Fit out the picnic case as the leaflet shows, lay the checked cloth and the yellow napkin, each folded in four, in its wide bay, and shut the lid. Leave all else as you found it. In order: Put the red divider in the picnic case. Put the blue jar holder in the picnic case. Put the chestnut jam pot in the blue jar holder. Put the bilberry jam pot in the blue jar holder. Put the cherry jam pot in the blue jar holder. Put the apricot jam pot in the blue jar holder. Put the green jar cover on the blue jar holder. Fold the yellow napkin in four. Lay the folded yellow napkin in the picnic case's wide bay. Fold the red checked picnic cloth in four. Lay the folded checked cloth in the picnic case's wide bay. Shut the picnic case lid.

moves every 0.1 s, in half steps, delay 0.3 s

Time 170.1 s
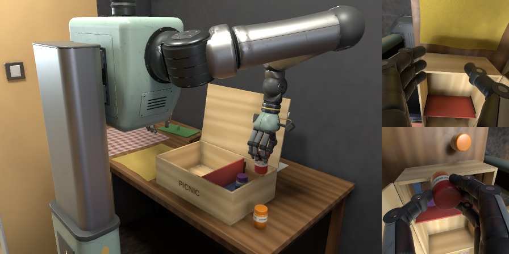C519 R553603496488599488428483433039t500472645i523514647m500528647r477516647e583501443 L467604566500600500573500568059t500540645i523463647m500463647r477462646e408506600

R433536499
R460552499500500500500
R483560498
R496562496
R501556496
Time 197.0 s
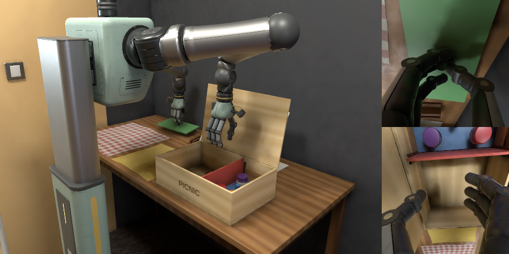C519 R530603530500600500427500432059t500461645i523538647m500538647r477538646e558505468 L484641699500600501562500578008t500508644i523501644m500482647r477498643e438537647

hold
hold
L496468496
L493440493500498500500
L484426488500490500500
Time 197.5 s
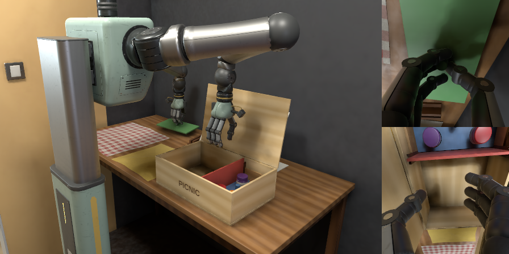C519 R530603530500600500427500432059t500461645i523538647m500538647r477538646e558505468 L484641699500600501562500578008t500508644i523501645m500482647r477499644e438537647

L478430477497478500500
L476444473497462500500
L475460471497448500500m500515494
L472470469496442499500
L470472467496440499500
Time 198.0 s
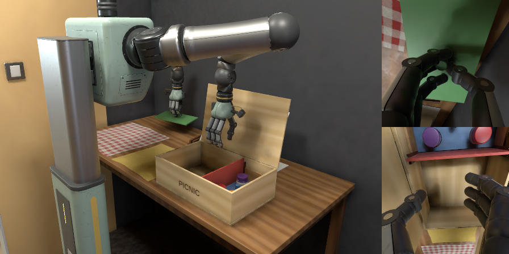C519 R530603530500600500427500432059t500461645i523538647m500538647r477538646e558505468 L480624695500600500544500590008t500508644i523501645m500482647r477499644e424524656

L469474463494440500500e457486512
L469474463494442500500i500500501e459482509
Re501500501 L469474463497440500500e457478509
L469474463497440500500e457484509
L469474463496440499500e455482505
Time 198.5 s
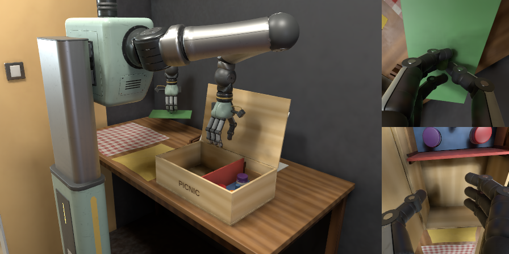C519 R530603530500600500427500432059t500461645i523538647m500538647r477538646e558506468 L472617686502600497489504599008t500508644i523500645m500482647r477499644e409520660

Re500498506 L469474463496440499500e456482503
L470474465496442499500e455488502
L473478467496448499500
L484484479497468500500
hold
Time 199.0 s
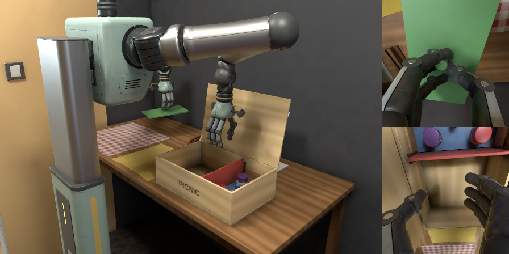C519 R530603530500600500427500432059t500461645i523538647m500538647r477538646e558505468 L465611677504600495443506582008t500508644i523500646m500482647r477499644e395515661

hold
hold
hold
L497496497
L499496499t500490496i500501499m500516494r500501500
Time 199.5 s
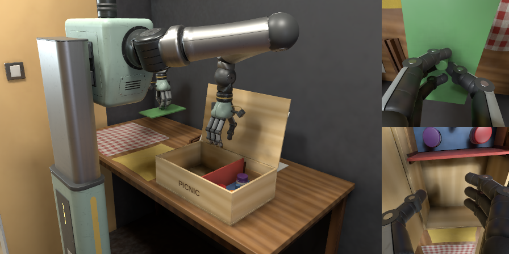C519 R530603530500600500427500432059t500461645i523538647m500538647r477538646e558505468 L463610675505600495432507573008t500508644i523500646m500482647r477499644e391515661

hold
L501496499
hold
hold
hold
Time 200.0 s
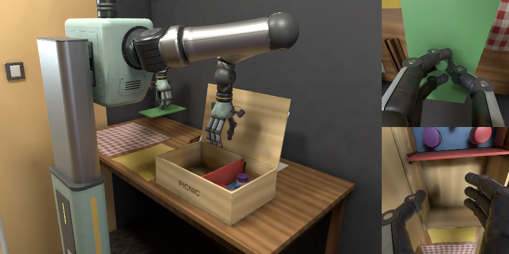C519 R530603530500600500427500432059t500461645i523538647m500538647r477538646e558505468 L463610675505600495432507573008t500508644i523501645m500482647r477500644e392515661

B499497500
Lm500517493 B497489500
B493478501
B489466501
B486456501
